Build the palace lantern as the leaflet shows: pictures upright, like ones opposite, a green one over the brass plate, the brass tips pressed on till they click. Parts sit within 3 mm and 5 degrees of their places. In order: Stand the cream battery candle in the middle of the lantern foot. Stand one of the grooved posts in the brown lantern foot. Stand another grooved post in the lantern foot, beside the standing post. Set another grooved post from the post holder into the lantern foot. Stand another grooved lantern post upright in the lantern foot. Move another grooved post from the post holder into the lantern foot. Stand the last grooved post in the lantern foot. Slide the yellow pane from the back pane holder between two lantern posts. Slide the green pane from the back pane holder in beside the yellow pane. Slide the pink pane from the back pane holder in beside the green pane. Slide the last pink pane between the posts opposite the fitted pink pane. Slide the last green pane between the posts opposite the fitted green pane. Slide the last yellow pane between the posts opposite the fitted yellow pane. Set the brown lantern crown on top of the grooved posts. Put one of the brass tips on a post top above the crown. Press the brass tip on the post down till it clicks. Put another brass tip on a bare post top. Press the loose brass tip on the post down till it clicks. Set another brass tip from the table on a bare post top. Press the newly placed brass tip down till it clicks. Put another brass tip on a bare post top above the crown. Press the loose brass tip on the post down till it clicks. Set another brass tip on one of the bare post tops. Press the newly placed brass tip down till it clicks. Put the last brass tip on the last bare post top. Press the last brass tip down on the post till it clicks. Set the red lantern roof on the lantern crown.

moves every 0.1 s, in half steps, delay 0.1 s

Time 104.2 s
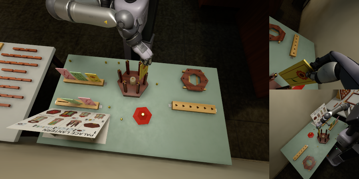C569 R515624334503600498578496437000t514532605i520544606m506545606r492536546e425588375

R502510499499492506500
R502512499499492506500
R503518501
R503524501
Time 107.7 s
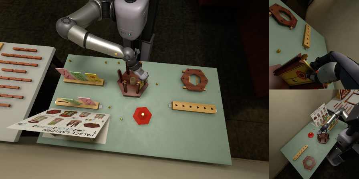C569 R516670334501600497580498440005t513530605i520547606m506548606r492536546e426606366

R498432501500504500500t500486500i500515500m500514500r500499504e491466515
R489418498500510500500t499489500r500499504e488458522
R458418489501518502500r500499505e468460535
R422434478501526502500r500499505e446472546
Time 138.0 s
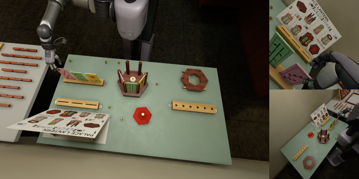C569 R383670356500600494490494401032t512517604i520562605m506562605r492534555e394625455

hold
hold
hold
hold
R501498497
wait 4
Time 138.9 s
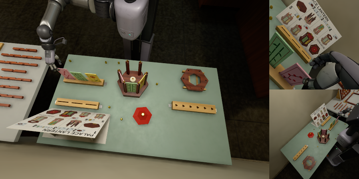C569 R383670356500600495490494401032t512517604i520561605m506562605r492534555e394625455

R503508498t500504500i500495500m500495500
R502520496
R504534495t500504500i500495500m500495500
R501540494t500503500i500495500m500495500
R502540496t500503500i500495500m500495500
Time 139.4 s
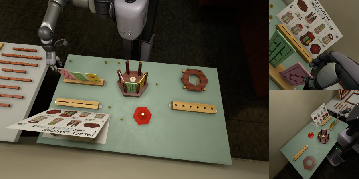C569 R383674355500600495490495401022t512522604i520555605m506556605r492534555e394625454

R501534497t500503500i500495500m500495500
Rt500503500i500495500m500495500
Rt500503500i500495500m500495500
R502502499t500504500i500495500m500495500
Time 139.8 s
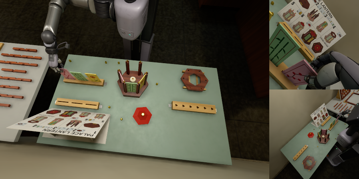C569 R383679355500600495490495401012t513525604i520549605m506549605r492534555e393625453

Rt500504500i500495500m500495500
Rt500504500i500495500m500494500
Rt500504501i500495500
Rt500504501
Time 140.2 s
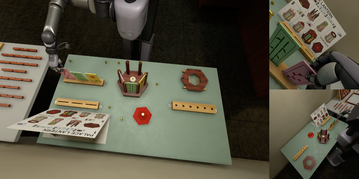C569 R383679355500600495490494401002t513529605i520544606m506543606r492534555e393625453

Rt500502499m499498499
R502500499t501507497i499497498m499496498r500500499
R502498499t501511495i498495497m499494496r500500497
R502484499m499495497
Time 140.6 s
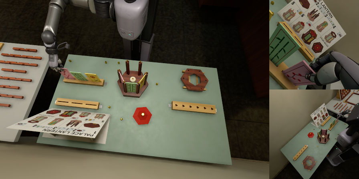C569 R383679355500600495490495401000t513530604i520542605m505542605r492534554e393625453

R502466499t501512496i499495498m500494497
R502448499500498500500r500500498
R504436500500494500500r500500498
R507418500501482502500r500500498
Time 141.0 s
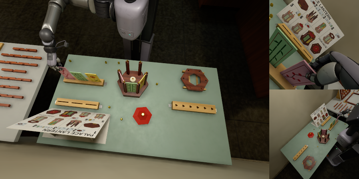C569 R383673355500600494491494401000t513530604i520542605m507542605r492534551e393625454

R512400500500470500500
R522382500500460500500m498494497r500500498
R535370499500452500500
R556368498500448500500
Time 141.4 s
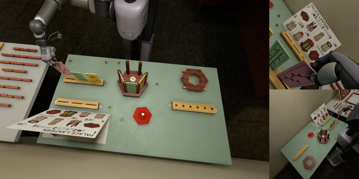C569 R385656355500600495509494401000t513530604i521542605m506542605r492534549e393624452

R574374498500446500500r500501498
R593388498500446500500
R610404498501448502500
R624424497503448501500
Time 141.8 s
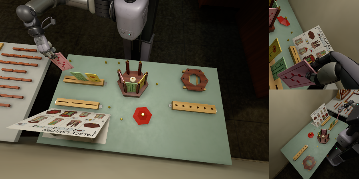C569 R398638354502600495537494407000t513530604i521542605m505542605r492535547e391620446

R634440498503448501500r500501500
R641458498502448499500
R644468499500446500500
R646476499500446500500
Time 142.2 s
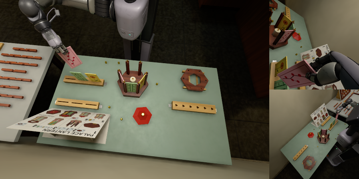C569 R419630354502600496562496421000t513530604i521542605m505542605r492535547e390616439

R648480498500446500500
R648482498502448499500e499466425
R647482496502448499500
R647482496502448499500
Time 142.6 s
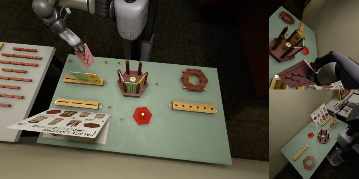C569 R444626353503600498583496445000t513530604i521542605m505542605r492536547e389610428

R647482496500448500500
R648482498500448500500
R648482498500448500500e537458384
R648482498501446497500
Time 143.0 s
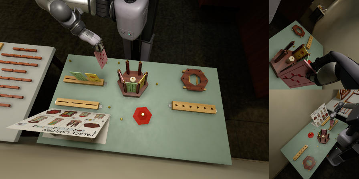C569 R464624353503600499594497467000t513530604i521542605m505542605r492536547e393602411

R648482498501446497500
R648482498501448497500
R649482500500448500500
R651482499500448500500e602472381
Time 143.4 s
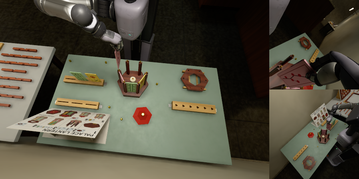C569 R487621352504600500600496496000t513530604i521542605m505542605r492536547e404596392

R648482498500448500500
R644486499500450500500
R632490499500452500500
R600508500499462498500
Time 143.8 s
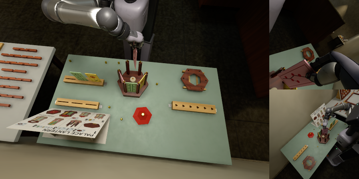C569 R512619352503600502596497526000t513530604i521542605m505542605r492536547e422592375

R562524501499474498500
R529530501499486498500
R508528502
R501520502
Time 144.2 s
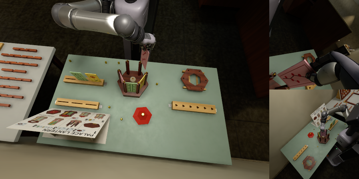C569 R517623352503600502594496535000t513530604i521542605m505542605r492536547e429594370

R501514502
hold
hold
hold
